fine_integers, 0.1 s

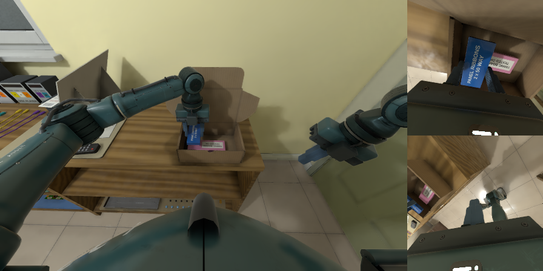R 337 -287 942, 15 27 -95, -48 -82 -31, 0. L 496 37 891, 0 0 -100, -2 -100 0, 49. Base. Head 0 45. Camera 111 0 1263, 71 0 -71, 0 -100 0
33661,-28653,94235,-27345,7362,-1141,0,49609,3738,89060,-31367,361,16,4896,0,0,0,7,7864

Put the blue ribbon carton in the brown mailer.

33665,-28665,94230,-27341,7379,-1168,0,49594,3749,85921,-31345,286,11,4661,0,-1,1,-2,7863
